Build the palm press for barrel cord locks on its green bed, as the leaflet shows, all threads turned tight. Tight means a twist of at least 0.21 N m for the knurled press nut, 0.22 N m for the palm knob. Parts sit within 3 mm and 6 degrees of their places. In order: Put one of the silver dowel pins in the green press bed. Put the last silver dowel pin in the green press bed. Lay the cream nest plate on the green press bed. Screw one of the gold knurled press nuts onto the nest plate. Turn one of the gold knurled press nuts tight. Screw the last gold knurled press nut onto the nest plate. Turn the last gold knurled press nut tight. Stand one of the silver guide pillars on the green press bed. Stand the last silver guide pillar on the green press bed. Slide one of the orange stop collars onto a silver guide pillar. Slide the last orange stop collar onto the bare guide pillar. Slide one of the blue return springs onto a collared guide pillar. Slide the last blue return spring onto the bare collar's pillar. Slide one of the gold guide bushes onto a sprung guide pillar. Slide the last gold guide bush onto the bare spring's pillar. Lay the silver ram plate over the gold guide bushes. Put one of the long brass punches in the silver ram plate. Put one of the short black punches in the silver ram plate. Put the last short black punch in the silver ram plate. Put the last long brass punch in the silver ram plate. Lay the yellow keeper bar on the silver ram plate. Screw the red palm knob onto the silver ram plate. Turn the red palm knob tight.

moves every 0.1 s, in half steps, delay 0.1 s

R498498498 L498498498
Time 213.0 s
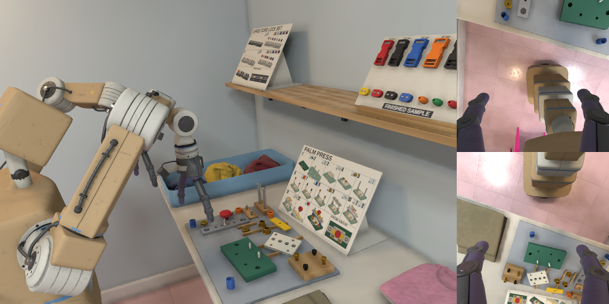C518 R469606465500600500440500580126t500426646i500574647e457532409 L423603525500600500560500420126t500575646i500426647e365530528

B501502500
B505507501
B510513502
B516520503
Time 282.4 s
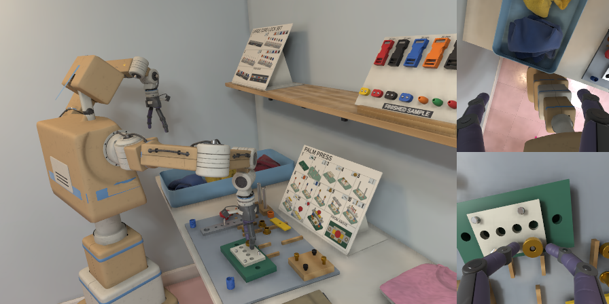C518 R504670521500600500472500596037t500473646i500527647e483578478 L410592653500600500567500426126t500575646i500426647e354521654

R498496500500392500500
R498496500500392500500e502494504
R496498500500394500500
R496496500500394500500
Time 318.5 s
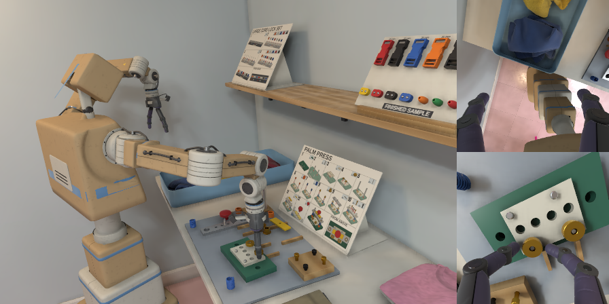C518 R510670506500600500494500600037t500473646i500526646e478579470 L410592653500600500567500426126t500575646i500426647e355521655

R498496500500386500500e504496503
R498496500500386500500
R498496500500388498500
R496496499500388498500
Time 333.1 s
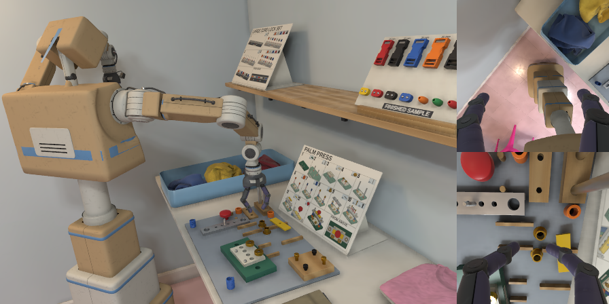C518 R514661566500600500595500531038t500472646i500527647e498557527 L365562663500600500591500457126t500575646i500426647e313493644

R507468521500462500500i500495500
R510458529500460500500t500504499i500495499
R511450537500460500500t500509497i500487496
R513446541500460500500t500500499i500499500
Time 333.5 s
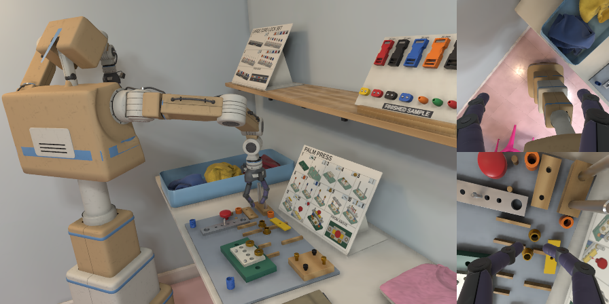C518 R515656570500600500584500554027t500478646i500522646e499555528 L365562663500600500590500457126t500575646i500426647e313493644

R513444543500462500500t500498501
R516446546500460498500
R519464554500460498500t500498501
R520484560500462500500
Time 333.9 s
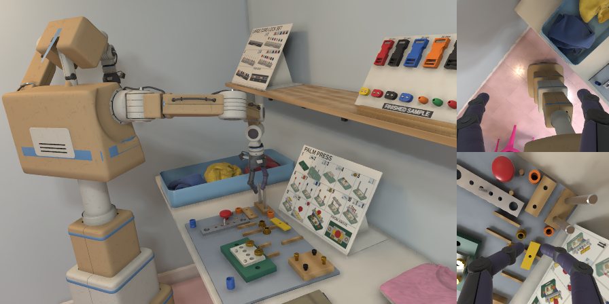C518 R518646578500600500568500573023t500480646i500519646e499552534 L365562663500600500590500457126t500575646i500426647e313493644

R519494556500462500500
R516498546500460498500
R510500529500460498500
R502500518502462498500
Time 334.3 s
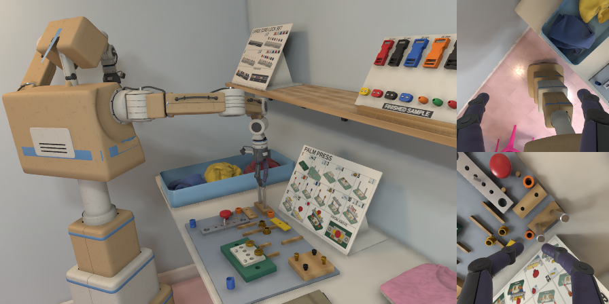C518 R523644589499600500545500589025t500479646i500521646e498553548 L365562663500600500590500457126t500575646i500426647e313493644

R499500506502476498500
hold
hold
hold
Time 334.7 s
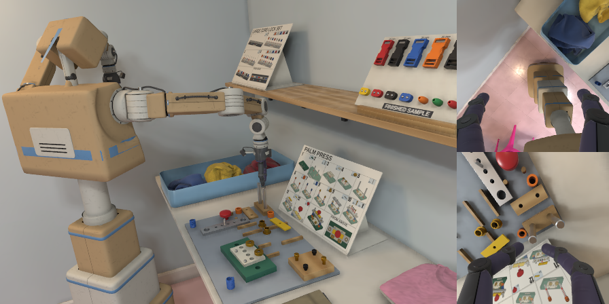C518 R524644593500600501524499597025t500479646i500521646e498553551 L365562663500600500590500457126t500575646i500426647e313493644

hold
hold
R496496499
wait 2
R496506499
R494518499
R496530499
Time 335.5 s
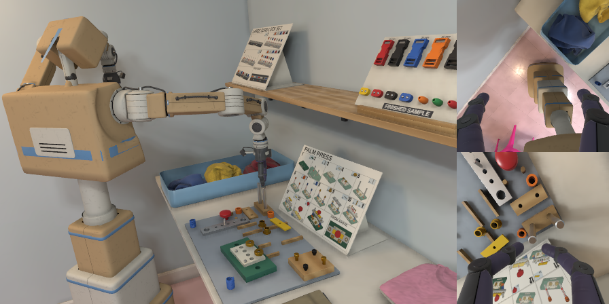C518 R524645593500600501525499597025t500479646i500521646e498553551 L365562663500600500590500457126t500575646i500426647e313493644

R496538500500500500500
R496546499
R496550499e489526526
R498544498
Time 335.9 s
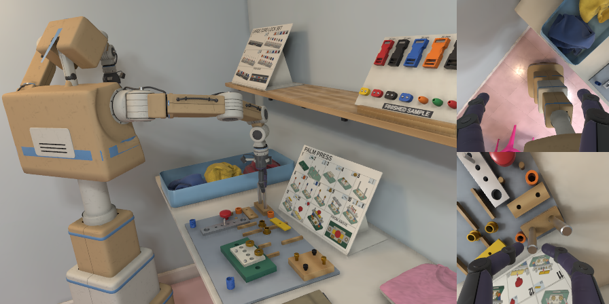C518 R524652593500600500525500597025t500479646i500521646e496558554 L365562663500600500590500457126t500575646i500426647e313493644

R498534498
R496520499
R496510499
R496502499
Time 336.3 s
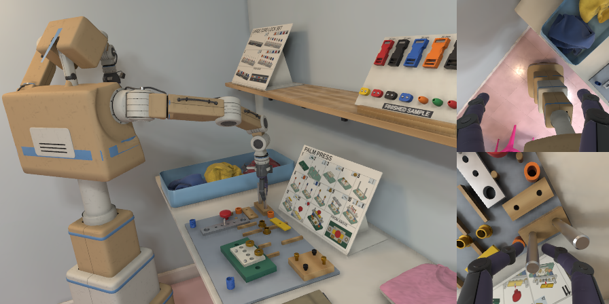C518 R524662593500600500525500597025t500479646i500521646e495562557 L365562663500600500590500457126t500575646i500426647e313493644

hold
hold
hold
R500496496
hold
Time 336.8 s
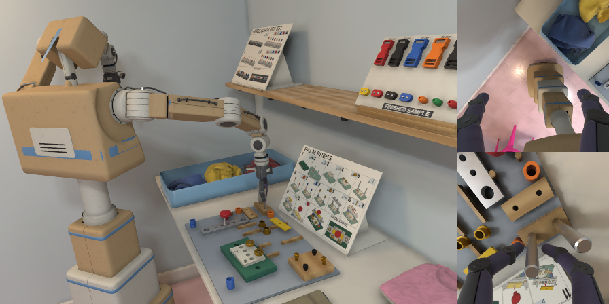C518 R524663593500600500525500597025t500479646i500521646e494563557 L365562663500600500590500457126t500575646i500426647e313493644

hold
hold
Rt500505500i500496500
hold
Rt500505500i500496500
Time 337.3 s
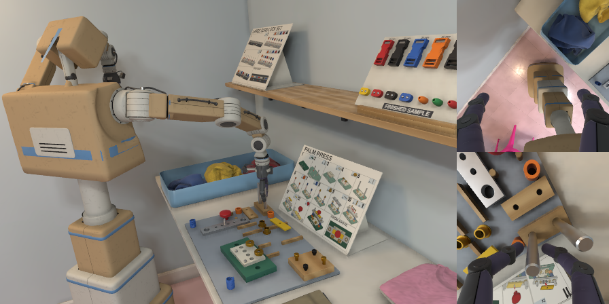C518 R524663593500600500525500597024t500479646i500520646e494563557 L365562663500600500590500457126t500575646i500426647e313493644

Rt500505500i500496500
Rt500505500i500496500
Rt500505500i500496500
Rt500503499i500497499
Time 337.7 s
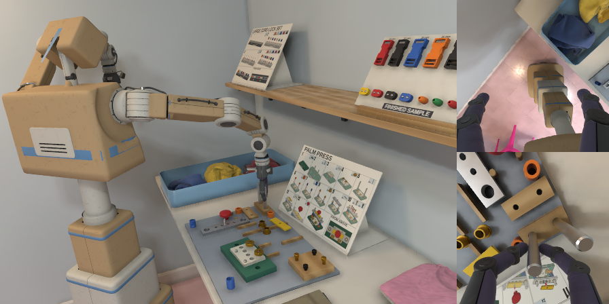C518 R524663593500600500525500597014t500486646i500516647e494563557 L365562663500600500590500457126t500575646i500426647e313493644

Rt500508496i500487495
Rt500513493i500479490
Rt500515492i500476488
R498490498t500516493
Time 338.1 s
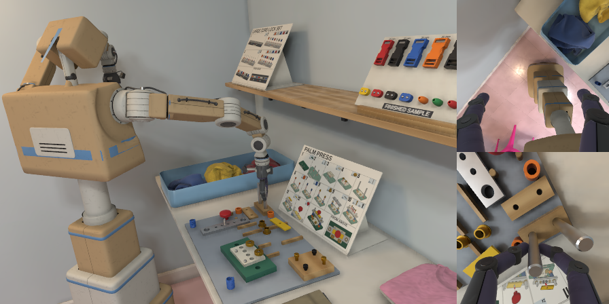C518 R524663593500600500525500597010t500488645i500514646e494563557 L365562663500600500590500457126t500575646i500426647e313493644

R498480498t500515493i500477489
R496466499
R496452497
R495442491
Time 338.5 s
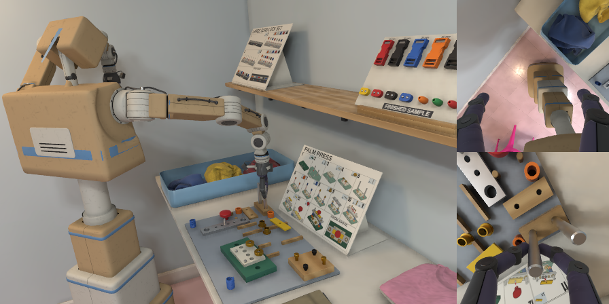C518 R524660593500600500525500597010t500488645i500514646e495561556 L365562663500600500590500457126t500575646i500426647e313493644

R493442475
R487454447500502500500
R482470418
R479482394
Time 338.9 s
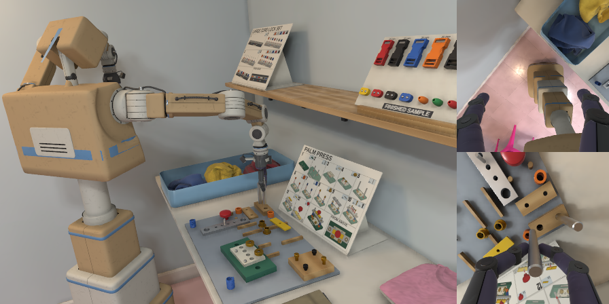C518 R523649586501600501526499597010t500488645i500514646e498555546 L365562663500600500590500457126t500575646i500426647e313493644

R478488390498502502500
R478492386
R476492390
R478492392500502500500
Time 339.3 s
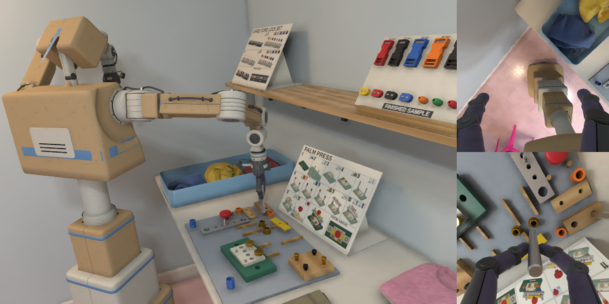C518 R519648563500600500527500596010t500488645i500514646e498551523 L365562663500600500590500457126t500575646i500426647e313493644

R478492388
R478490386
R478490386500502502500e460484418
R478492390e456488423
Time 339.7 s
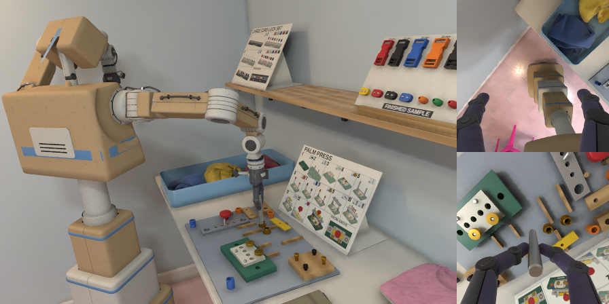C518 R515646540501600500527500596010t500488645i500514646e492547503 L365562663500600500590500457126t500575646i500426647e313493644

R478492392e451488430
R478492392
R478496390498502500500
R478498390
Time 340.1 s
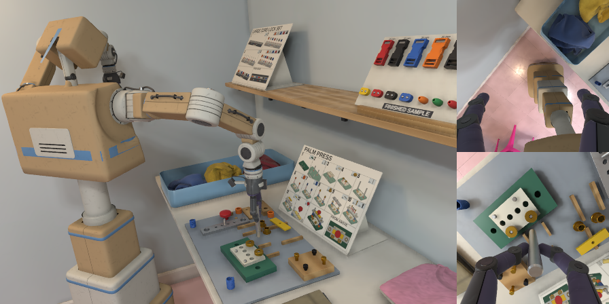C518 R511646517500600500528500596010t500488645i500514646e481544488 L365562663500600500590500457126t500575646i500426647e313493644

R480502390500502500500
R482514404500502500500e464496468
R485530431e482516484 L498498498
R491538459e498520496
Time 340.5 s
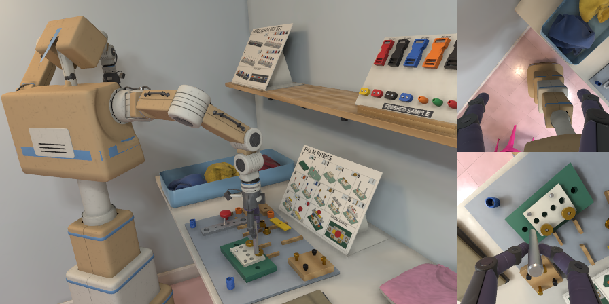C518 R508649496500600500530500595010t500488645i500514646e472540479 L365562663500600500590500457126t500575646i500426647e314493644

R496530482
R497516494500502498500
hold
hold
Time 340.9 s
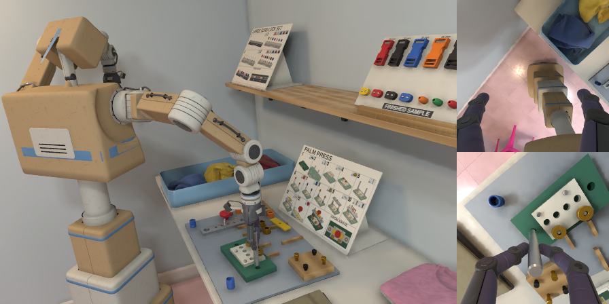C518 R507655492500600500531500595010t500488645i500514646e472544479 L365562663500600500590500457126t500575646i500426647e314493644

hold
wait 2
R498496500
R500496502
hold
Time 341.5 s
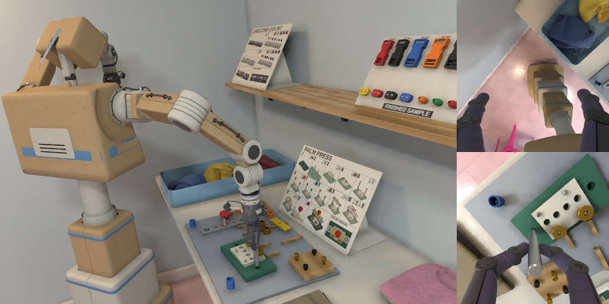C518 R507655492500600500531500595010t500488645i500514646e472544479 L365562663500600500590500457126t500575646i500426647e314493644

R498496500
hold
hold
R498498498
R498500500
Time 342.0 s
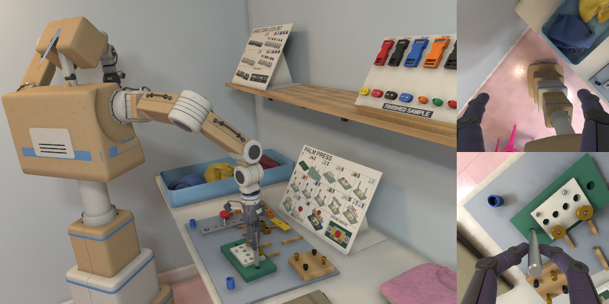C518 R508655493500600500531500595010t500488645i500514646e472544479 L365562663500600500590500457126t500575646i500426647e314493644

R500502500
R500504500
R498504500500500500500
R496502500
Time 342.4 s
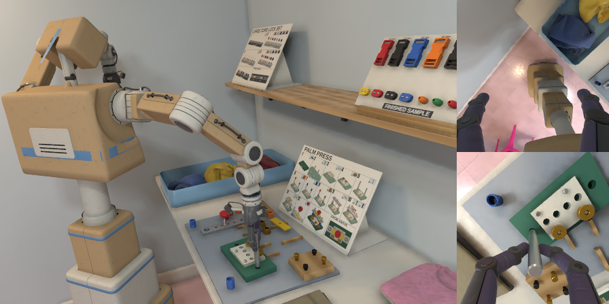C518 R508656493500600500531500595010t500488645i500514646e473545480 L365562663500600500590500457126t500575646i500426647e314493644

R496502499
R498502498
R498502500
R498504500
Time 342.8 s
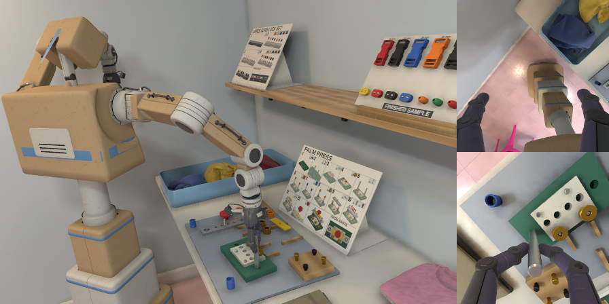C518 R508658493500600500531500595010t500488645i500514646e473545480 L365562663500600500590500457126t500575646i500426647e314493644

R498506498
R498506498
R496504500
R498502500
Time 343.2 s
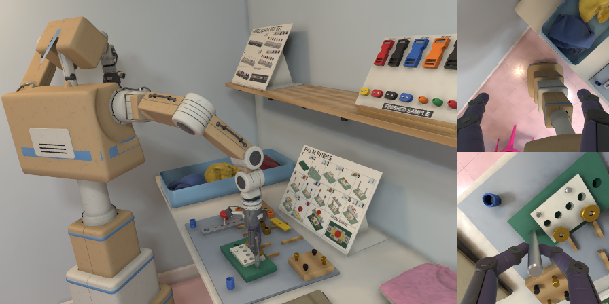C518 R508660493500600500531500595010t500488645i500514646e474547481 L365562663500600500590500457126t500575646i500426647e314493644

R498500500
hold
hold
hold
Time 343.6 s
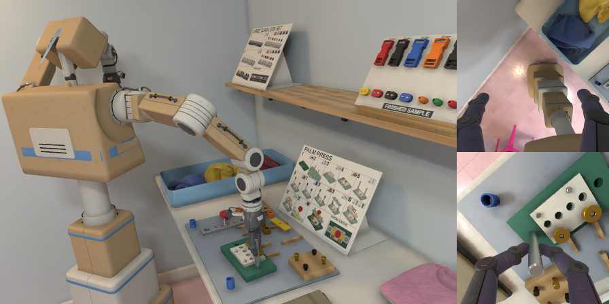C518 R508661493500600500531500595011t500487646i500515646e475547481 L365562663500600500590500457126t500575646i500426647e314493644

Rt500507497i500487495
Rt500501500i500499500
Rt500498500i500502500
Rt500496500i500504500
Rt500493500i500506500
R498498498t500493500
Ri500503500
Rt500498500
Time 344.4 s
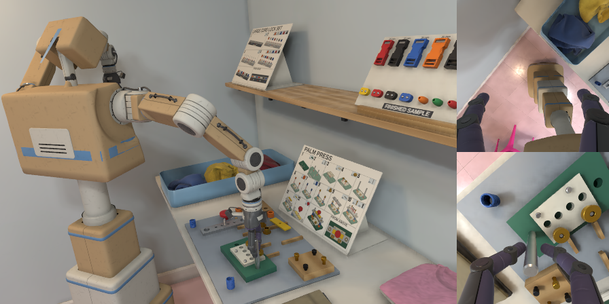C518 R508661493500600500531500595021t500482646i500519646e475547481 L365562663500600500590500457126t500575646i500426647e314493644

R498492498
R498482498
R496468499
R496454500
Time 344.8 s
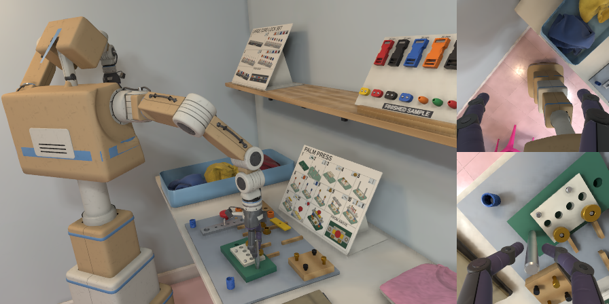C518 R508660492500600500531500595026t500478646i500521646e474546481 L365562663500600500590500457126t500575646i500426647e314493644

R498444500
R498438498
R497438508
R499444522500498500500
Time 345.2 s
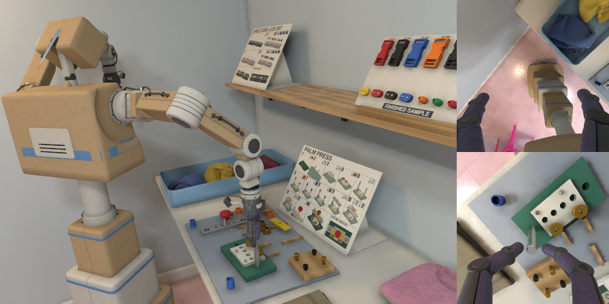C518 R508651493500600500531500595026t500478646i500521646e471540478 L365562663500600500590500457126t500575646i500426647e314493644

R504458548500496500500
R508476580500494502500e529506521
R508492600500494502500
R509498606500496500500
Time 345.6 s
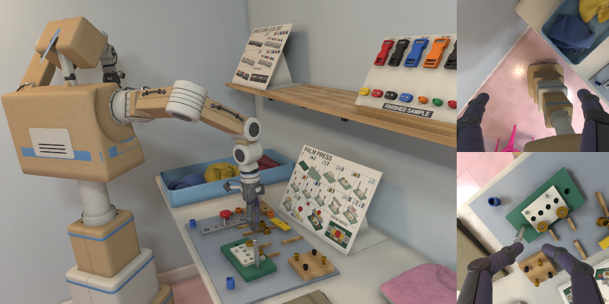C518 R509641500501600500529500596026t500478646i500521646e472537479 L365562663500600500590500457126t500575646i500426647e314493644

R507500608500496500500
R507500606500496500500
R507500604500496500500
R509500604502494500500
